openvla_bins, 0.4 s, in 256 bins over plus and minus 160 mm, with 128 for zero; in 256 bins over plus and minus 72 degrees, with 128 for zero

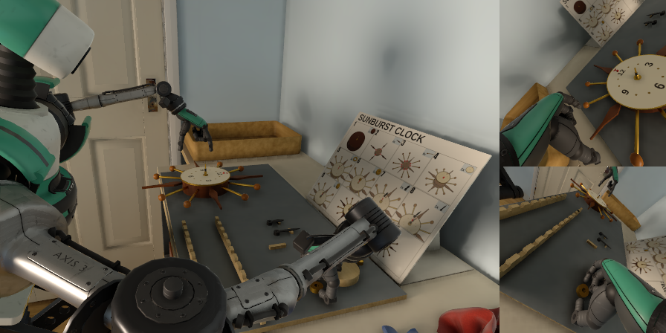R 128 236 668, -3 94 33, -30 -33 90, 20, tips 17 23 106, 17 71 108, 6 43 74, -10 40 66, -21 39 59. L -186 -65 1212, -4 94 35, -100 -2 -6, 62, tips 15 6 124, 15 -99 125, 6 -43 74, -10 -40 66, -22 -39 60. Base. Camera 457, 3 -94 -34

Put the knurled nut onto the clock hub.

128 130 129 128 128 128 47 128 131 128 128 126 128 128 128 128 128 128 128 128 128 128 128 128 128 128 128 128 165 128 128 128 128 128 128 128 128 128 128 128 128 128 128 128 128 128 128
